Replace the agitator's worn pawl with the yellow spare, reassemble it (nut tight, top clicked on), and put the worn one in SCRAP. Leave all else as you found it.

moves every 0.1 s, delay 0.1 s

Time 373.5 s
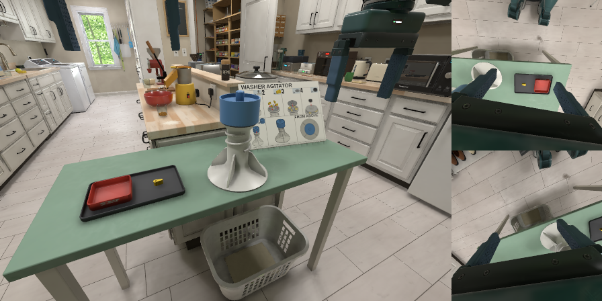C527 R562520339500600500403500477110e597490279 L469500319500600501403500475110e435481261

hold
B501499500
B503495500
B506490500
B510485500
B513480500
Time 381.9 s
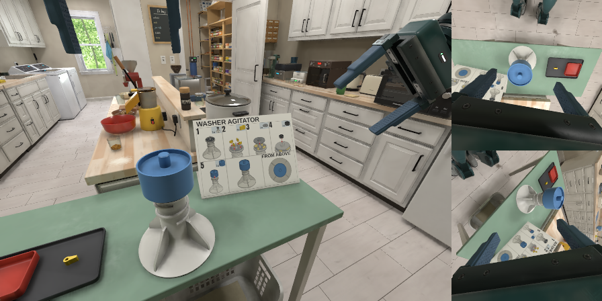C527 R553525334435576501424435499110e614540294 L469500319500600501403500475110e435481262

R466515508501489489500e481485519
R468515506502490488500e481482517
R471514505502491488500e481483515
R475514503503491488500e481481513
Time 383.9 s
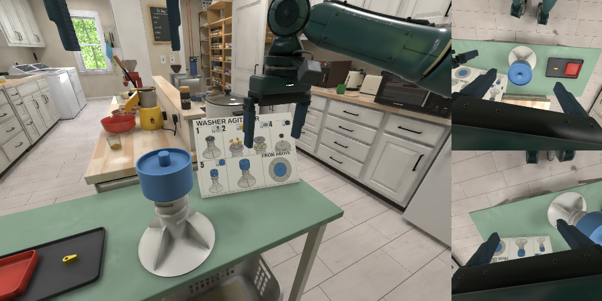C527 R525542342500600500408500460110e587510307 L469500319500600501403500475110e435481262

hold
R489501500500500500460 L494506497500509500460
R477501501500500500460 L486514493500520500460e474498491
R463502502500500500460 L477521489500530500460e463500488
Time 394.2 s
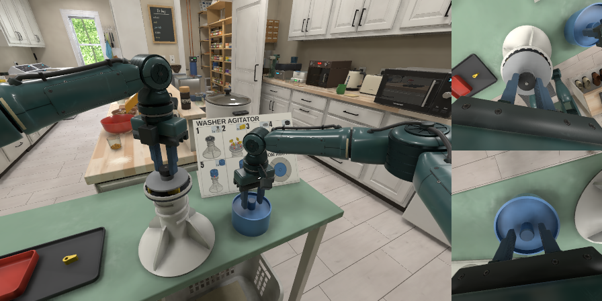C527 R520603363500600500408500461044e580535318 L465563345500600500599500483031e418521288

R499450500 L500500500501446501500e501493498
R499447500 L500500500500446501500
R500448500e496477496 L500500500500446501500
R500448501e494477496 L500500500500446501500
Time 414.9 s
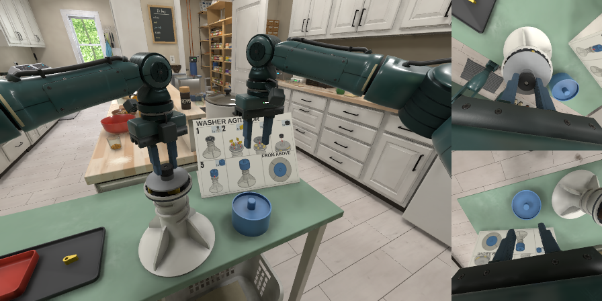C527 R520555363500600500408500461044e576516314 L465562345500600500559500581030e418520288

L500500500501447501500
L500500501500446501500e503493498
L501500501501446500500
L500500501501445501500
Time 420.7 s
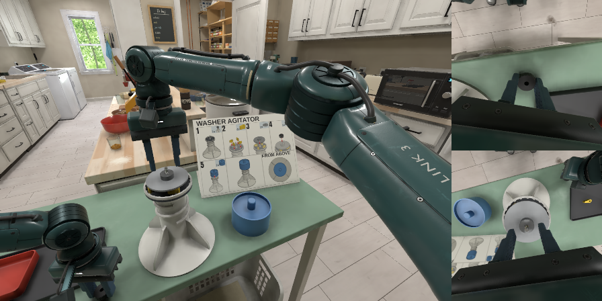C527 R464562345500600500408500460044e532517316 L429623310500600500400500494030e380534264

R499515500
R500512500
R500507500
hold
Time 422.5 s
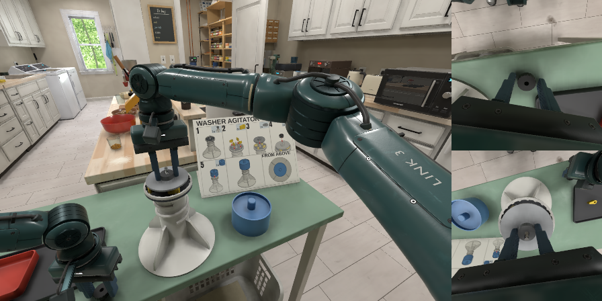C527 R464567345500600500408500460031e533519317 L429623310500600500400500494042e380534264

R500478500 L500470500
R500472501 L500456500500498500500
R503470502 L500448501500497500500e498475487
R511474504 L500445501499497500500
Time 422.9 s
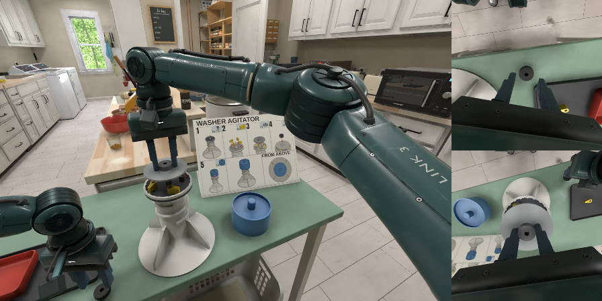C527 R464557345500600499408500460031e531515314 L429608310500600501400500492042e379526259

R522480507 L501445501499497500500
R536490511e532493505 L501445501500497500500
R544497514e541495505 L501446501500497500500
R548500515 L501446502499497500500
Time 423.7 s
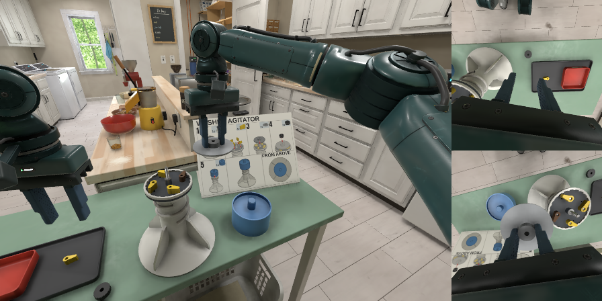C527 R498550356500600500408500460031e561513316 L432560313500600500402500483042e386508256

R548500515 L527474536500496501500e536485531
R544500514 L532486540500496501500e540491535
R537500512 L534494543500496500500e543497536
R525500508 L534500543501497500500e545503535
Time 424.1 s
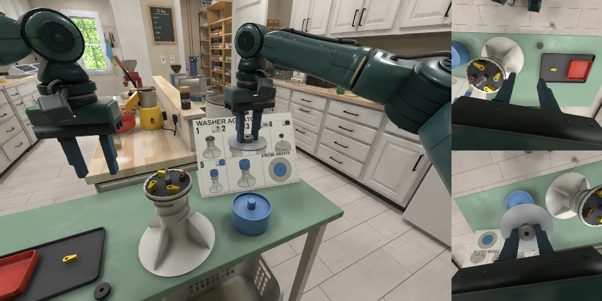C527 R518550362500600499408500460031e574515315 L445550329500600499403500477042e403503271

R513500504 L533503542501497500500e546507532
R505500502 L530503540501497500500
L525502534
L518502523501499500500
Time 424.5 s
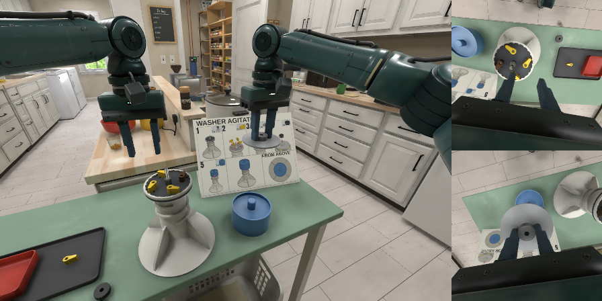C527 R523550364500600499408500460031e576515314 L459550346500600499404500473042e424508284

L510502514501499500500
L503501506
hold
hold
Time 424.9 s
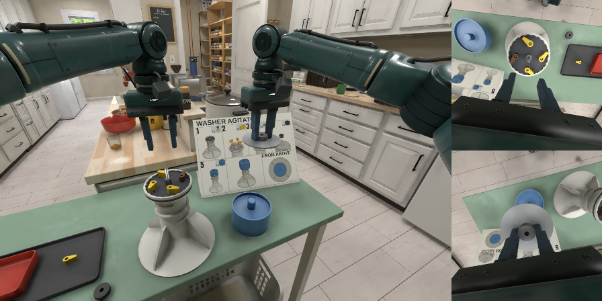C527 R523550364500600499408500460031e576515314 L463551351500600499404500472042e429509286

L500500500
L502502500500503500485
L508507499500510500500
L515512498500518501500
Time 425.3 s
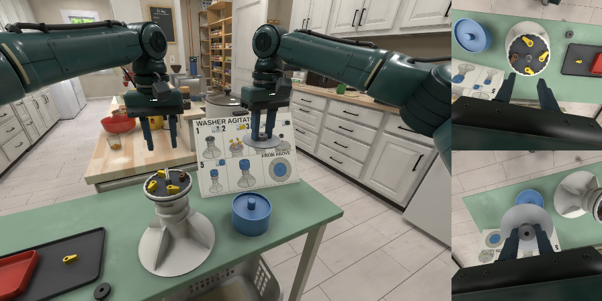C527 R523550364500600499408500460031e576515314 L464551351501600500403500475037e429510286

L520518498500527501500e506505503
L521523497500527500500
L514525498500517500500
L506524499500507500500
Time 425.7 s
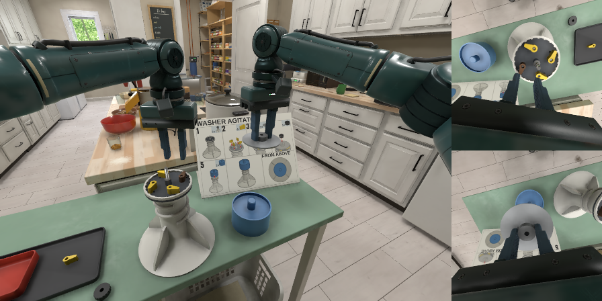C527 R523551364500600499408500460031e576515314 L472560350499600500401499510027e430513288

L501522500
L500517500
L500513500
L500509500
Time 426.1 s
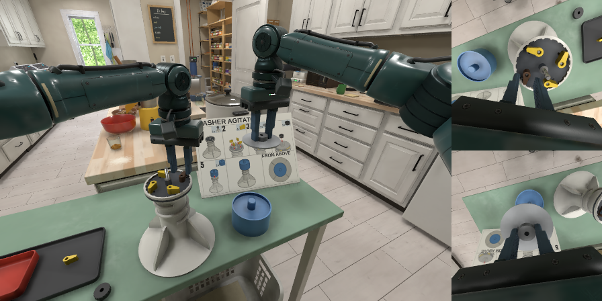C527 R523551364500600499408500460031e576515314 L473569350499600500401499514027e429517289

hold
hold
hold
L500500500500500500473
hold
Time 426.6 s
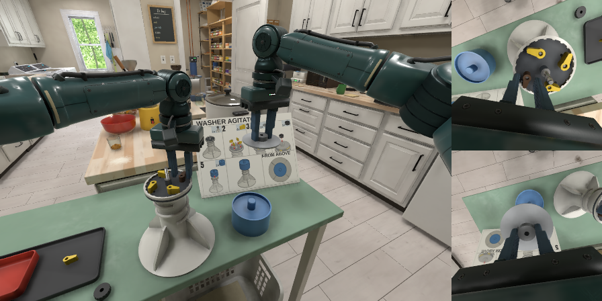C527 R523551364500600499408500460031e576515314 L473570350499600500401499514027e429517290

hold
hold
hold
hold
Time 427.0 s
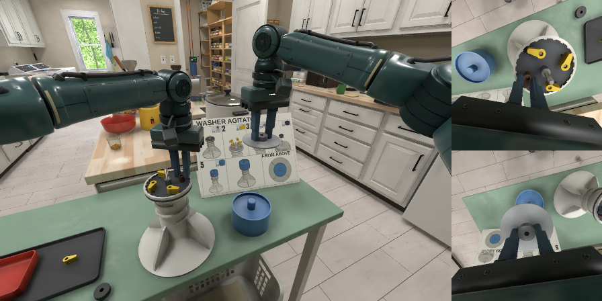C527 R523551364500600499408500460031e576515314 L473570350499600500401499514014e429517290

L499496500
L499487500
L499477500e505489496
L499471500e507487494
L497471498500501500500e504488495
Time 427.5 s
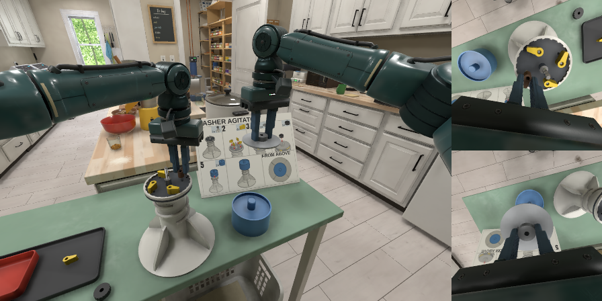C527 R523551364500600499408500460031e576515314 L473563350499600500401499513014e431514288

L489478495500502500500e493490494
L476488492500504500500e478492491
L463497487500508499500e463494488
L454503484499509499500e455498484
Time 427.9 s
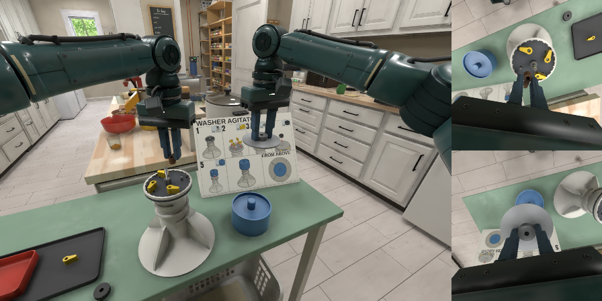C527 R523550364500600499408500460031e576515314 L465555347499600501402499519014e421510284

L451505483499509500500e455501481
L451505482499510500500e457502479
L451505482499510500500e460504477
L450506482500510500500e462506476
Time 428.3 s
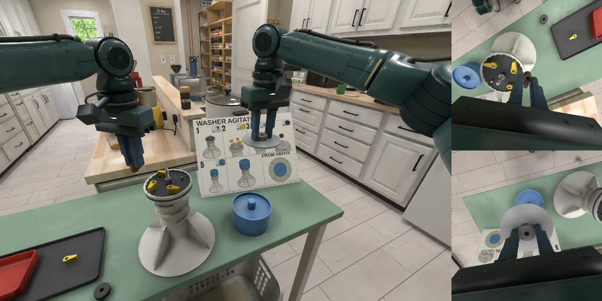C527 R523550364500600499408500460031e576515314 L444557340500600501406500533014e402511275

L451507482500510500500e465508476
L452509483499510500500e468509475
L452513483499510500500e471511476
L453517483499510501500e473513475
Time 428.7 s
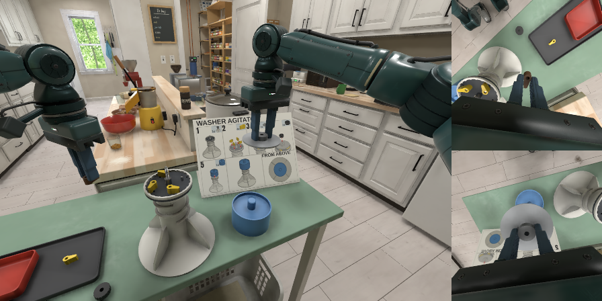C527 R523550364500600499408500460031e576515314 L422561333500600501412500547014e387515264

L455520483500511500500e475515476
L457523484500511500500e477516476
L458527485500510500500
L460530486499510500500
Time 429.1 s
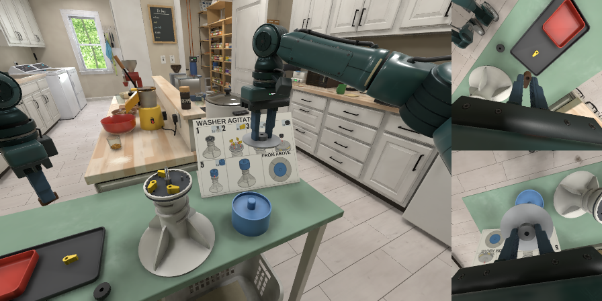C527 R523550364500600499408500460031e576515314 L402570326500600501421500561014e377522253

L462533486499510500500
L463535487500510500500
L465537487500510500500e489516482
L466537487500510500500e491515484
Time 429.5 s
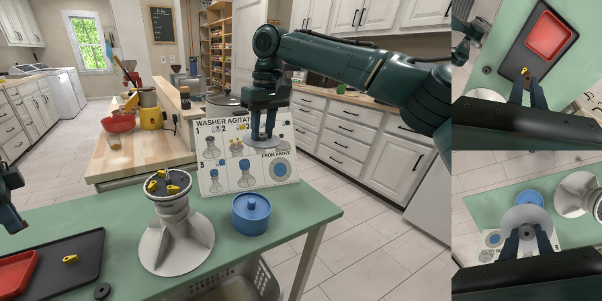C527 R523550364500600499408500460031e576515314 L385585320500600500431500572014e371530245

L466537488500510501500e493514486
L468537489501509500500e494514489
L474537491501507500500
L482533493500505500500
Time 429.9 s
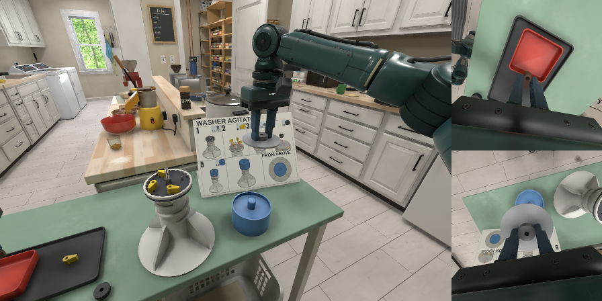C527 R523550364500600499408500460031e576515314 L371602315500600500442500581014e368537241

L491524496
L497514499
L500506500
hold
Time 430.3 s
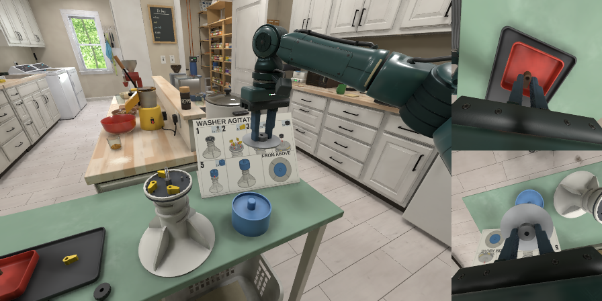C527 R523551364500600499408500460031e576515314 L367611314500600500445500583014e368539241

hold
hold
L500508500
L500516500
L500517499
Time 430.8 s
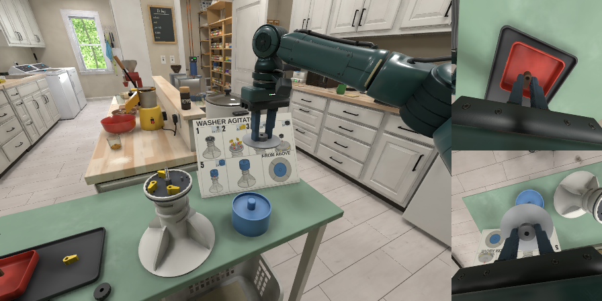C527 R523551364500600499408500460031e576515314 L368613314500600500445500583014e368541241

L500514499
L500511500
L500508500
L500504500
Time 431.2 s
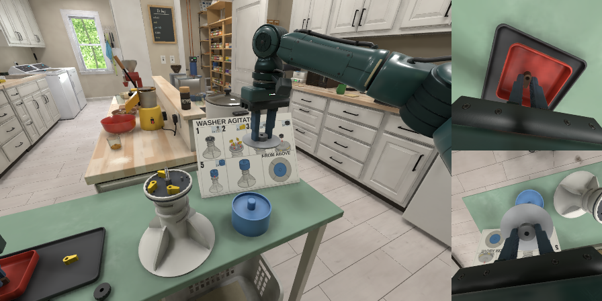C527 R523551364500600499408500460031e576515314 L368619314500600500445500583014e368542242

hold
hold
L500500500
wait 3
L500501500500500500513
hold
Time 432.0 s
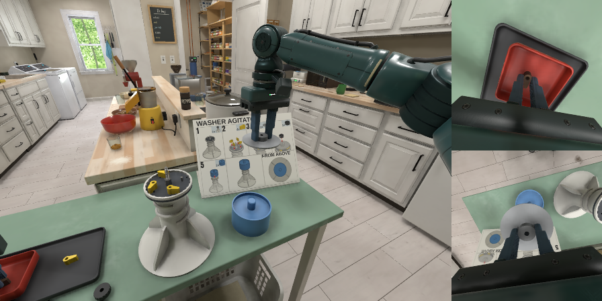C527 R523551364500600499408500460031e576515314 L368619314500600500445500583014e368542242

hold
hold
L500495500
L500486500
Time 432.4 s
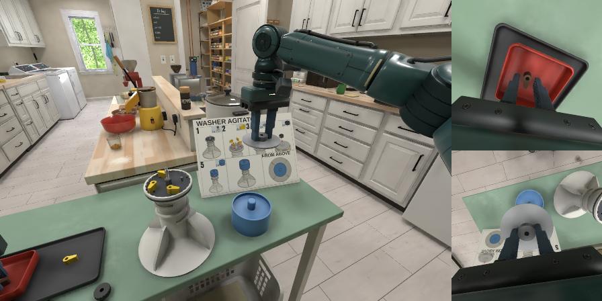C527 R523551364500600499408500460031e576515314 L368619314500600500445500583027e368542242

L503478502
L508476504500501500500
L517480508500503500500
L531490514500505500500
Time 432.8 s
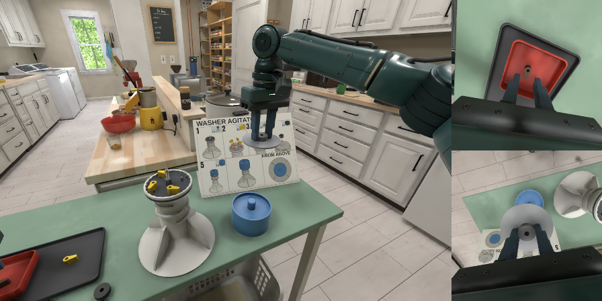C527 R523551364500600499408500460031e576515314 L370610315500600500446500584027e368540242

L542497519500506500500e509493524
L546500521500506500500
L545500521500506500500
L538502517500506500500
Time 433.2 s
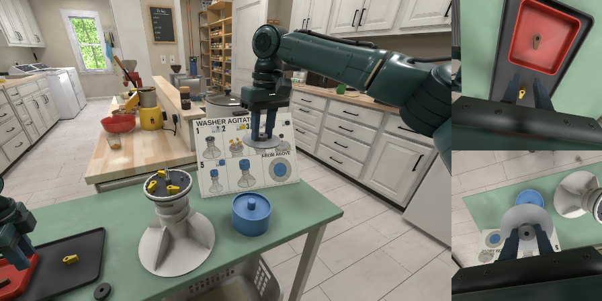C527 R523551364500600499408500460031e576515314 L388609323500600501453499588027e373538253

L528505512500504500500
L516508507500502500500
L506509503
L501506500
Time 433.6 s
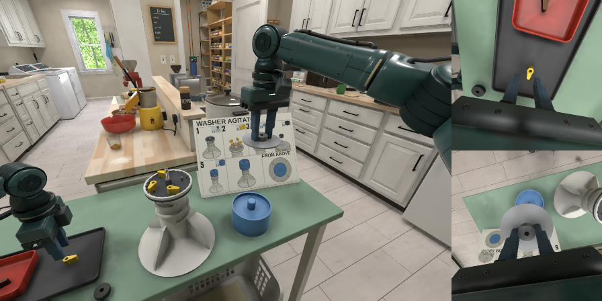C527 R523551364500600499408500460031e576515314 L399611328499600500458500591027e376539259

L500502500
hold
hold
L497506502500501500500
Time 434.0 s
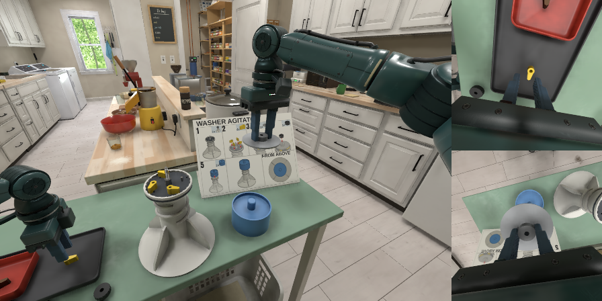C527 R523551364500600499408500460031e576515314 L399612328500600500458500591027e376539259

L495511503500502500500
L495514502500502499500
L497514501
L499512501500501500500
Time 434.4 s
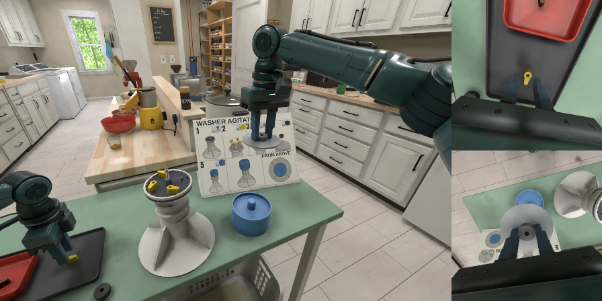C527 R523551364500600499408500460031e576515314 L397618329501600500460500592027e376542259

L500509500e502500503
L500504500
hold
hold
